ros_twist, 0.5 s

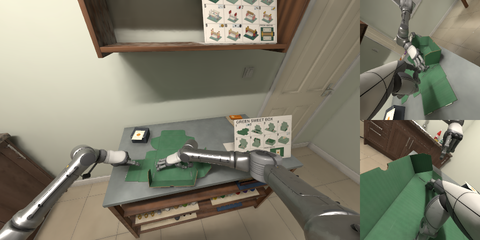R 578 36 -6, 2 0 -100, 0 100 0, 104, tips 6 -40 114, 24 143 112, 7 143 112, -12 144 108. L 555 295 102, 32 -5 -95, -16 98 -11, 0, tips 27 -85 102, 31 -119 131, 6 -43 74, -11 -41 64. Base. Camera 136 -2 717, 81 -2 -59, -3 -100 0

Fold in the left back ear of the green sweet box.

right_twist: {linear: {x: 0.001, y: 0.000, z: 0.000}, angular: {x: 0.00, y: 0.00, z: 0.00}}
right_gripper: {position: 0.104}
right_thumb: {thumb_x: 0.000, thumb_y: 0.002, thumb_z: 0.000}
right_index: {index_x: 0.000, index_y: 0.000, index_z: 0.000}
right_middle: {middle_x: -0.001, middle_y: -0.003, middle_z: 0.002}
right_ring: {ring_x: 0.000, ring_y: 0.000, ring_z: 0.000}
left_twist: {linear: {x: 0.206, y: 0.027, z: -0.066}, angular: {x: -0.03, y: 0.49, z: -0.32}}
left_gripper: {position: 0.000}
left_thumb: {thumb_x: 0.000, thumb_y: 0.000, thumb_z: 0.000}
left_index: {index_x: 0.000, index_y: 0.000, index_z: 0.000}
left_middle: {middle_x: 0.000, middle_y: 0.000, middle_z: 0.000}
left_ring: {ring_x: 0.000, ring_y: 0.000, ring_z: 0.000}
cmd_vel: {linear: {x: 0.000, y: 0.000}, angular: {z: 0.000}}
